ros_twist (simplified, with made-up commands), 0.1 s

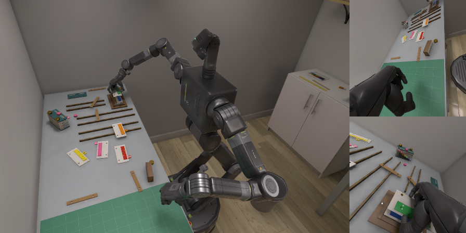R 351 -620 904, 0 18 -98, 100 -3 0, 33, tips 15 14 110, 15 80 113, 6 44 65, -10 43 57, -22 41 52. L 328 379 966, 0 0 -100, -64 77 1, 13, tips 17 -27 106, 17 -67 108, 6 -43 74, -10 -40 66, -21 -39 60. Base. Camera 576 853 1811, -35 -72 -61, -92 39 6

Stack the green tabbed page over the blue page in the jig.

right_twist: {linear: {x: -0.010, y: 0.001, z: -0.032}, angular: {x: 0.00, y: 0.00, z: 0.00}}
right_gripper: {position: 0.018}
right_thumb: {thumb_x: 0.000, thumb_y: 0.000, thumb_z: 0.000}
right_index: {index_x: 0.000, index_y: 0.000, index_z: 0.000}
right_middle: {middle_x: 0.000, middle_y: 0.000, middle_z: 0.000}
right_ring: {ring_x: 0.000, ring_y: 0.000, ring_z: 0.000}
right_little: {little_x: 0.000, little_y: 0.000, little_z: 0.000}
left_twist: {linear: {x: 0.000, y: 0.000, z: 0.000}, angular: {x: 0.00, y: 0.00, z: 0.00}}
left_gripper: {position: 0.013}
left_thumb: {thumb_x: 0.000, thumb_y: 0.000, thumb_z: 0.000}
left_index: {index_x: 0.000, index_y: 0.000, index_z: 0.000}
left_middle: {middle_x: 0.000, middle_y: 0.000, middle_z: 0.000}
left_ring: {ring_x: 0.000, ring_y: 0.000, ring_z: 0.000}
left_little: {little_x: 0.000, little_y: 0.000, little_z: 0.000}
cmd_vel: {linear: {x: 0.000, y: 0.000}, angular: {z: 0.00}}
